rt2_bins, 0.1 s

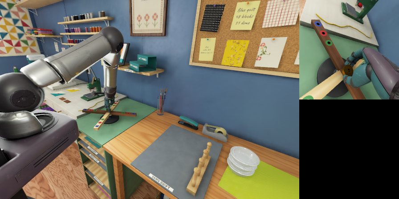R 604 76 845, -1 0 -100, 79 61 -1, 25, tips 13 26 124, 24 64 125, 7 66 125, -10 41 57, -22 41 51. Base. Camera -187 -437 1328, 89 22 -40, 25 -97 2

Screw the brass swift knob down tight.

0 128 128 128 128 128 99 229 128 128 128 128 128 128 128 128 128 128 128 128 128 128 128 128 128 128
